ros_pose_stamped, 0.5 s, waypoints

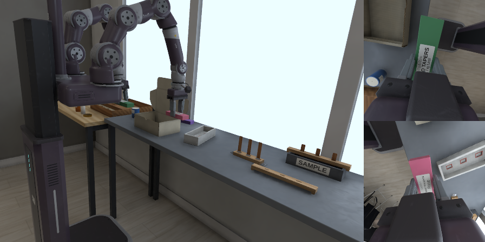R 398 -239 165, 0 -1 -100, 100 1 0, 42. L 320 159 159, -1 -27 -96, -100 0 1, 46. Base. Camera -386 -1094 445, 67 69 -26, 73 -68 6
right_pose: {position: {x: 0.3982, y: -0.2392, z: 0.1654}, orientation: {x: 0.705, y: 0.710, z: -0.001, w: 0.003}}
right_gripper: {position: 0.0420}
left_pose: {position: {x: 0.3204, y: 0.1585, z: 0.1591}, orientation: {x: 0.702, y: -0.699, z: 0.093, w: 0.097}}
left_gripper: {position: 0.0457}
base: {forward: 0.0000, left: 0.0000, turn_left: 0.000}

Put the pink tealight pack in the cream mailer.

right_pose: {position: {x: 0.3991, y: -0.2413, z: 0.1646}, orientation: {x: 0.705, y: 0.709, z: 0.000, w: 0.002}}
right_gripper: {position: 0.0372}
left_pose: {position: {x: 0.3212, y: 0.1565, z: 0.1594}, orientation: {x: 0.703, y: -0.699, z: 0.091, w: 0.096}}
left_gripper: {position: 0.0407}
base: {forward: -0.0085, left: 0.0181, turn_left: 0.004}
